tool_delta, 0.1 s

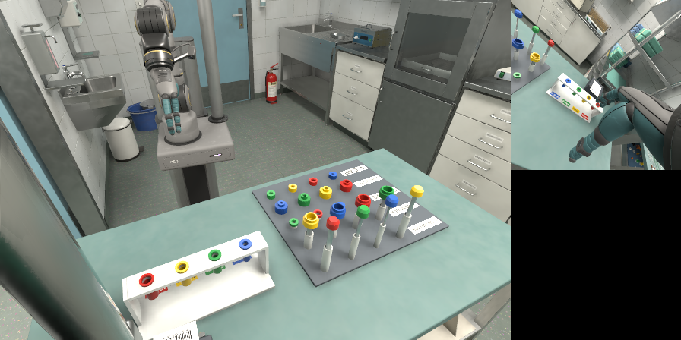R -195 269 591, 0 100 0, 24 0 -97, 81, tips 13 -10 103, 18 89 104, 3 90 105. Base. Camera 595, -2 58 82, 100 3 0

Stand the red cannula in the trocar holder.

R500500500 B550513548
